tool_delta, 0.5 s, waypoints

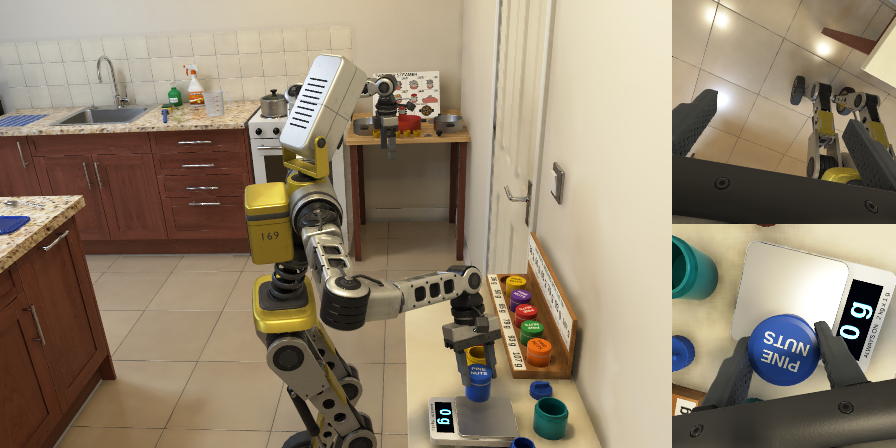R 255 817 1009, 13 94 -32, -94 0 -35, 52. L 135 568 1844, 0 100 0, 14 0 -99, 110. Base. Camera 920, -2 41 91, 100 6 0

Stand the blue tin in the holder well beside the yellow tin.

R381370418520500447490 L500500500 B500500500
